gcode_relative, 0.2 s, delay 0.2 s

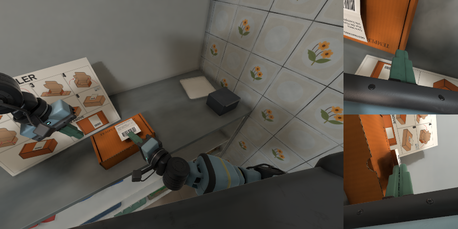R 446 74 97, 79 62 -3, 2 2 100, 0. L 459 239 139, 10 -24 -97, -38 89 -26, 0. Base. Head -12 48. Camera 163 -16 506, 65 -14 -75, -21 -98 0

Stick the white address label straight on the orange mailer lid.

T1 G91 G1 X-0.7 Y1.4 Z-6.3 A-0.9 B2.6 C-0.3 S0.0
T2 G91 G1 X9.8 Y-17.2 Z-3.5 A0.0 B0.0 C0.0 S3.0
